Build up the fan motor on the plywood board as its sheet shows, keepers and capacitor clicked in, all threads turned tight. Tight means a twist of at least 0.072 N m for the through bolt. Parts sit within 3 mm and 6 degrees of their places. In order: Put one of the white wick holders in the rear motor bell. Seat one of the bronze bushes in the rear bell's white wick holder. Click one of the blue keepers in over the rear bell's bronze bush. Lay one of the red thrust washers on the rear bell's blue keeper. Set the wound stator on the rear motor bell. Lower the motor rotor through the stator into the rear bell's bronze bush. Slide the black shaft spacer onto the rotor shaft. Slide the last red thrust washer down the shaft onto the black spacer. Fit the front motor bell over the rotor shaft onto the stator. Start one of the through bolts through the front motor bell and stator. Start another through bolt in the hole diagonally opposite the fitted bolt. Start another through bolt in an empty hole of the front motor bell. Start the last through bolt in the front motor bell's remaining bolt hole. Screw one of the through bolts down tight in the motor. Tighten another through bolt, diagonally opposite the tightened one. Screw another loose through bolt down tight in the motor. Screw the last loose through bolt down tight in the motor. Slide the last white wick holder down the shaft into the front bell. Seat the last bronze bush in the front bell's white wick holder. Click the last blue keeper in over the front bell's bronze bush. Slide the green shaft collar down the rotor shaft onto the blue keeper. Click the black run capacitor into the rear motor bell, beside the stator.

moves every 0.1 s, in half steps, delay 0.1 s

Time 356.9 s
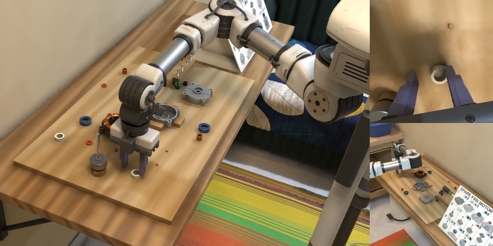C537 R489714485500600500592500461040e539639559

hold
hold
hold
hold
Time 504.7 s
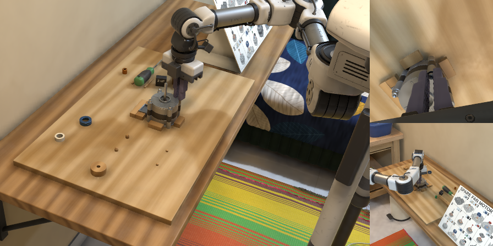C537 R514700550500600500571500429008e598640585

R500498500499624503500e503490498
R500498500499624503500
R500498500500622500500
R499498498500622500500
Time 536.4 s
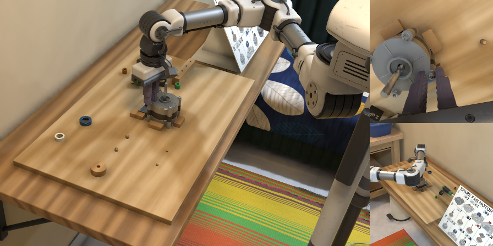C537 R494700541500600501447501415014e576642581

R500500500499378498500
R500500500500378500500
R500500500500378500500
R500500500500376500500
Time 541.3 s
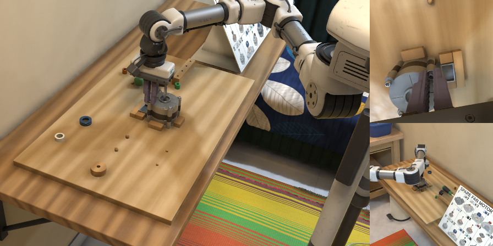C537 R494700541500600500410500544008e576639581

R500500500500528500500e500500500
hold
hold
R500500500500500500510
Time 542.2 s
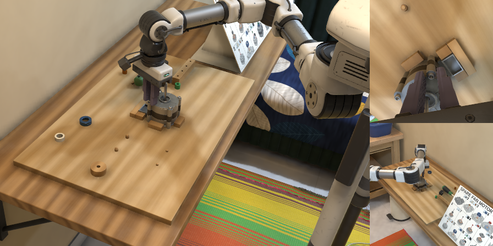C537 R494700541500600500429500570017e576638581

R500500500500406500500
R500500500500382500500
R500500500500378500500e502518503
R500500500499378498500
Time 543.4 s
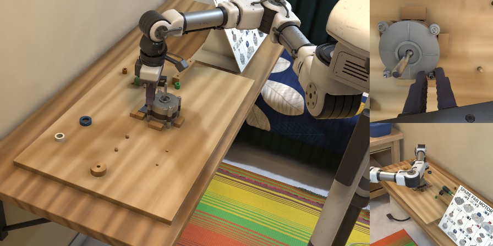C537 R494700541500600500500500400014e576645581

R500502500499376498500
R500502500500376500500
R500500500500378500500e501516502
R500500500500378500500
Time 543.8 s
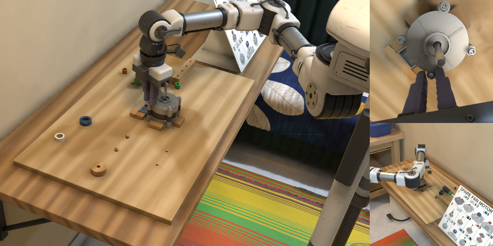C537 R494700541500600500578500438014e575646581

R500500500499378498500
R500500500499378498500
R500500500500378500500
R500500500500378500500
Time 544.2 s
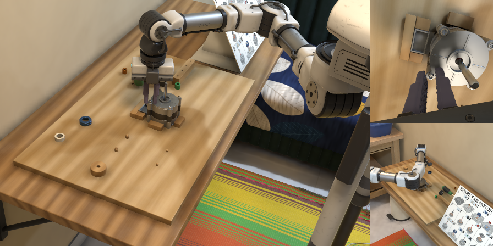C537 R494700541500600500598500521014e575648581

R500500500500378500500e500510500
R500500500499378498500
R500500500499378498500
R500500500500378500500
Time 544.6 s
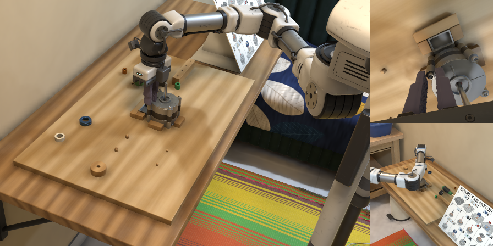C537 R494700541500600500545500589014e575649581

R500500500500386500486
R500500500502426499500
hold
R500500500500496500500
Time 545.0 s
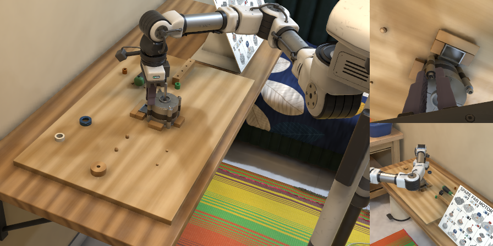C537 R494700541500600500472500596014e575649581

hold
hold
R500500500500508500500
R500500500500550500500
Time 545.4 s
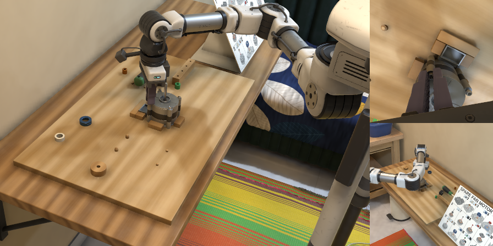C537 R494700541500600500470500595008e575649581

R500500500500594500500e500500500
R500500500500616500500
R500500500500622500500
R500500500501622502500e500498500
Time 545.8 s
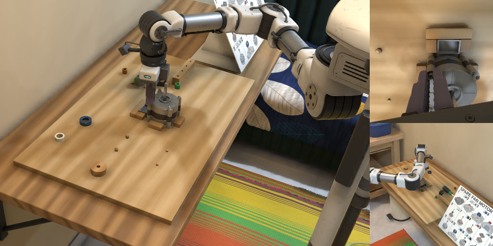C537 R494700541500600500525500597008e575649581

R500500500501622502500
R500500500500622500500
R500500500500624500500
R500500500503624501500
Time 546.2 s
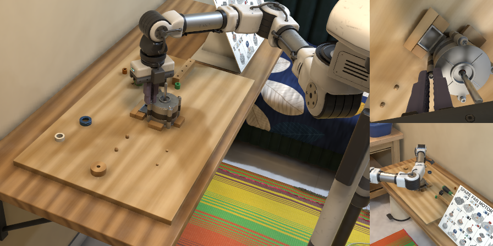C537 R494700541500600500591500541008e575648581

R501500502502622499500e500496500
R501500502500622500500
R500500500501622502500
R500500500503622501500
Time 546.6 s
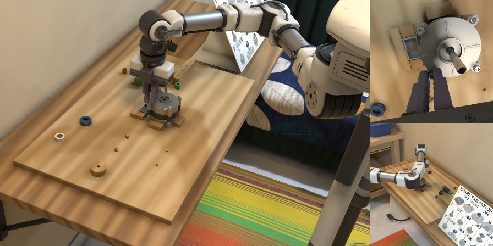C537 R494700541500600500589500455008e575647581

R500500500502622499500
R501500502500624500500e503494501
R501500502501624502500
R501500502503622501500
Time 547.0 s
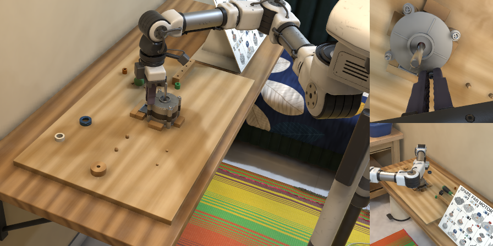C537 R494700541500600500521500402008e576645581

R500500500502622499500
R500500500500622500500e496494498
R500500500500622500500
R500500500502622499500
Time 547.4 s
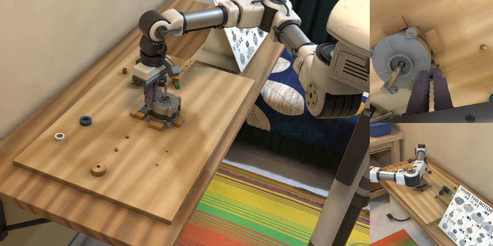C537 R494700541500600500437500422008e576643581

R500500500502624499500
R500500500503624501500e503490501
R500500500501622502500
R500500500500622500500
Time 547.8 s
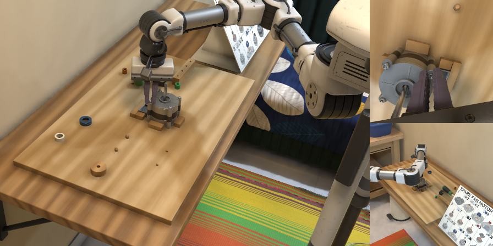C537 R494700541500600500400500501008e576641581

R500500500500614500500
R500500500500574500500
hold
hold
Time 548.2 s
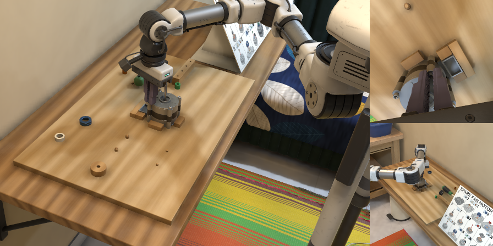C537 R494700541500600500427500568008e576638581

hold
R500500500500500500510
R500500500500500500506
hold
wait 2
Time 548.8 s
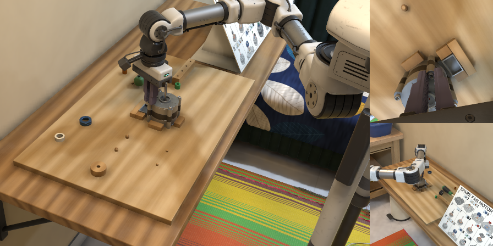C537 R494700541500600500429500570017e576638581

hold
R500500500500474500500
R500500500500426500500
R500500500500392500500
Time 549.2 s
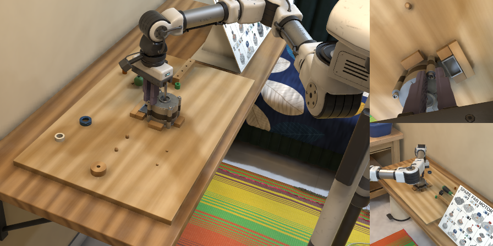C537 R494700541500600500420500559014e576638581

R500500500500380500500e498516501
R500500500500378500500
R500500500500378500500
R501500502502378499500
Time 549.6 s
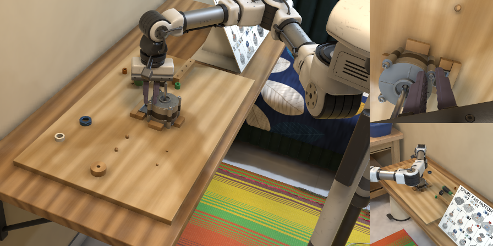C537 R494700541500600500403500477014e576641581

R500500500502378499500
R500500500499376498500e498514501
R500500500499376498500
R500500500499378498500
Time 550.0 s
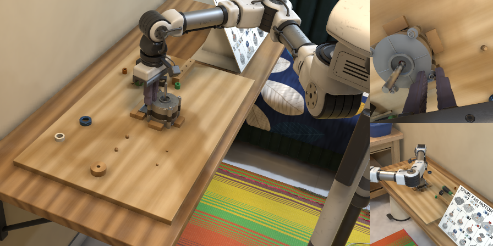C537 R494700541500600500457500410014e576643581

R500500500500378500500
R500500500500378500500e501516502
R500500500500378500500
R499502498499378498500
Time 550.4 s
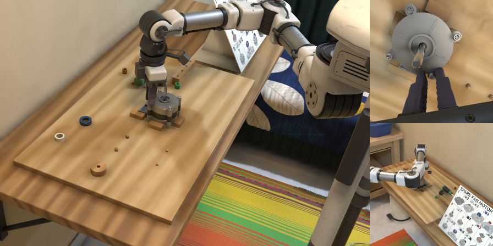C537 R494700541500600501543501410014e576645581

R500500500499378498500
R500500500499378498500
R500500500500378500500
R500500500500378500500e500510500
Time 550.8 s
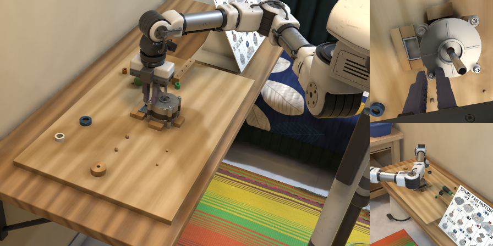C537 R494700541500600500597500477014e575647581

R500500500499378498500
R500500500499378498500
R500500500499378498500
R500502500500378500500
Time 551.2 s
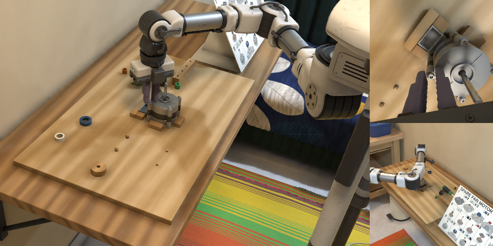C537 R494700541500600500579500561014e575648581

R500500500500378500500
R500500500499378498500
R500500500499378498500
R500500500500404500486
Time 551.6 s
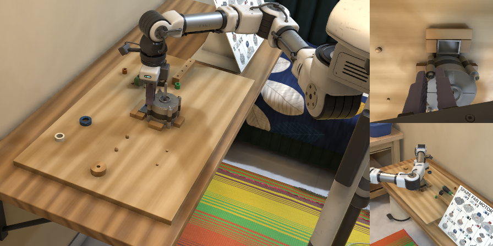C537 R494700541500600500502500600014e575649581

R500500500500450500500
hold
hold
hold
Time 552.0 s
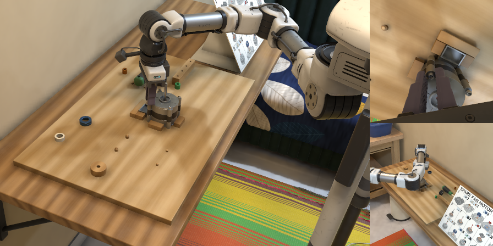C537 R494700541500600500470500595010e575649581

hold
R500500500500528500500e497508499
R500500500501574502500
R500500500501608502500
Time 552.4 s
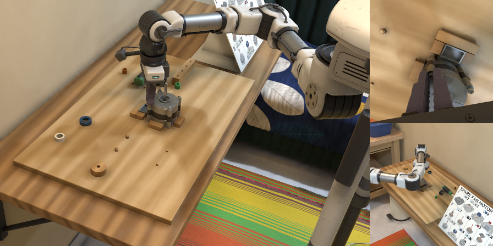C537 R494700541500600500484500599008e575650581

R500500500500620500500
R500500500500622500500
R500500500500622500500
R500500500500622500500e500496500
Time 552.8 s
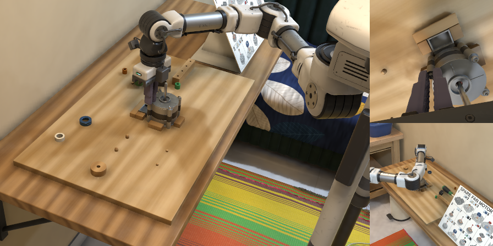C537 R494700541500600500565500576008e575649581

R500500500502624499500
R500500500502624499500
R500500500503622501500e500496500
R500500500501622502500
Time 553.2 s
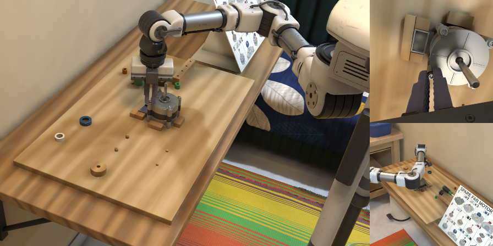C537 R494700541500600500600500497008e575647581

R500500500500622500500
R500500500500624500500
R500500500500624500500
R500500500503622501500e500496500
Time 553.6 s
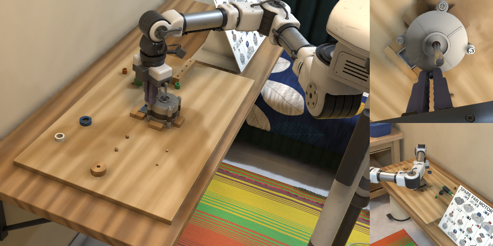C537 R494700541500600500560500420008e575646581

R500500500503622501500
R500500500500622500500
R500500500500622500500
R500500500500622500500
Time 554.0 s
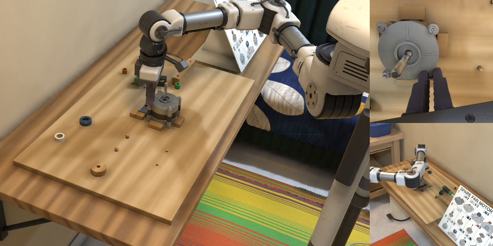C537 R494700541500600500476500403008e576645581

R500500500502624499500
R500500500502624499500e503490501
R500500500501622502500
R500500500501622502500
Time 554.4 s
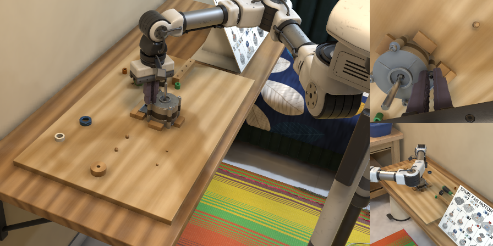C537 R494700541500600500409500458008e576642581

R500500500500622500500
R500500500500622500500
R500500500500622500500e499490498
R500500500500596500500
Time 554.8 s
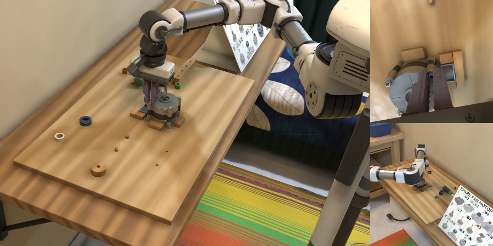C537 R494700541500600500410500543008e576639581

R500500500502550499500
hold
hold
hold
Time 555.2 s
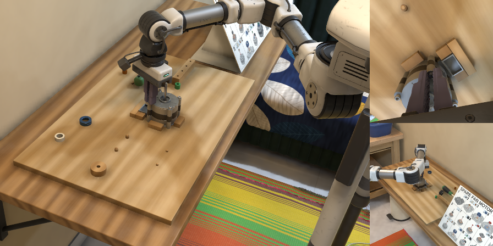C537 R494700541500600500429500570008e576638581

R500500500500500500510
R500500500500500500506
hold
hold
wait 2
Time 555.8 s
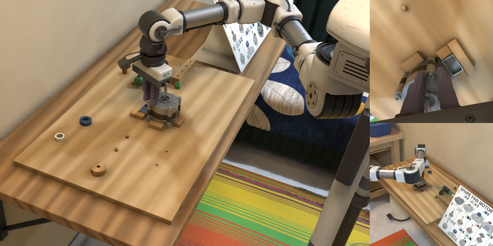C537 R494700541500600500429500570018e576638581

R500500500500472500500
R500500500500426500500
R500500500500392500500
R500500500499380498500e502518503
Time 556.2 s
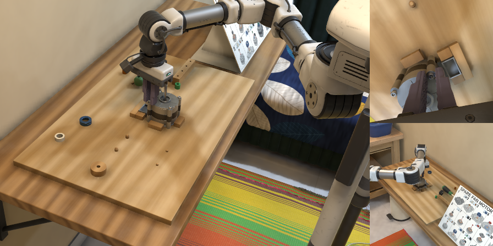C537 R494700541500600501414500551014e576639581

R500500500499378498500
R500500500500378500500
R500500500500376500500
R500500500499376498500
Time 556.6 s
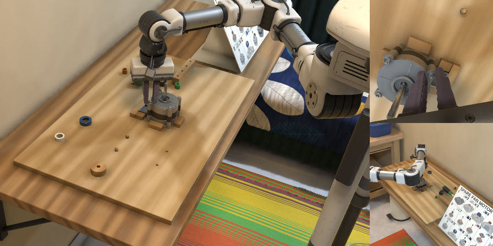C537 R494700541500600500406500466014e576642581

R500500500499378498500
R500500500500378500500e501516502
R500500500500378500500
R500500500499378498500
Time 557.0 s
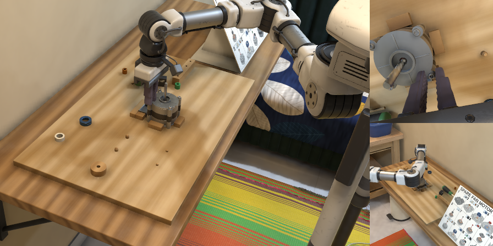C537 R494700541500600500467501405014e575644581

R500502500499378498500
R500502500500378500500
R500500500500378500500
R500500500499378498500e501514502
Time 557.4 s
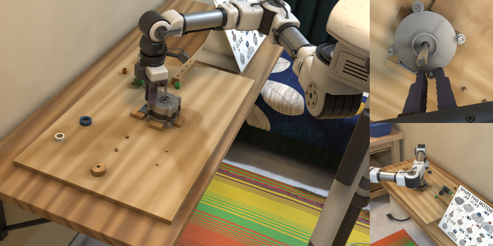C537 R494700541500600501553501415014e575646581

R500500500499378498500
R500500500499378498500
R500500500500376500500
R500500500500376500500
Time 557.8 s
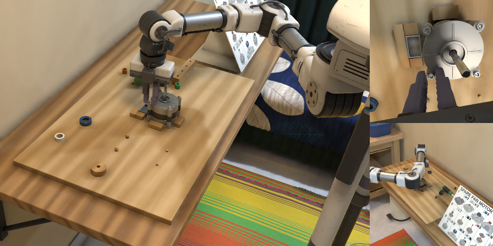C537 R494700541500600500599500488014e575648581

R500500500499378498500e497510499
R500500500499378498500
R500500500499378498500
R500500500500378500500
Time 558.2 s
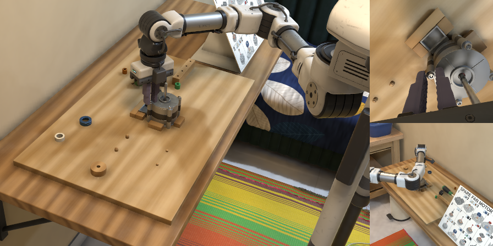C537 R494700541500600500572500570014e575649581

R500500500500378500500
R500500500499378498500
R500500500499404498486e497508499
R500500500500452500500
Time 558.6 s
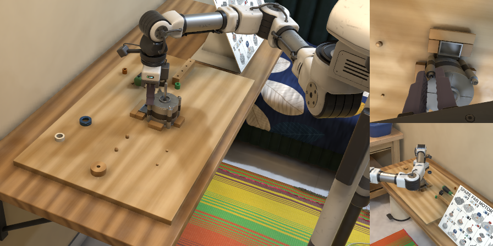C537 R494700541500600500491500600014e575649581

hold
hold
R500500500500500500500
hold
R500500500500526500500
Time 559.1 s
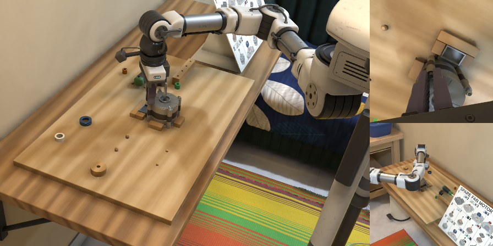C537 R494700541500600500470500595008e575650581

R500500500500574500500
R500500500501608502500
R500500500501620502500
R500500500500622500500e500496500
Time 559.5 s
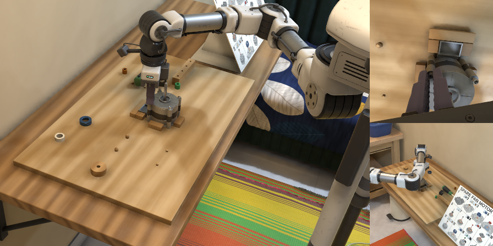C537 R494700541500600500514500599008e575649581

R500500500500624500500
R500500500500624500500
R500500500502622499500e497498499
R500500500502622499500
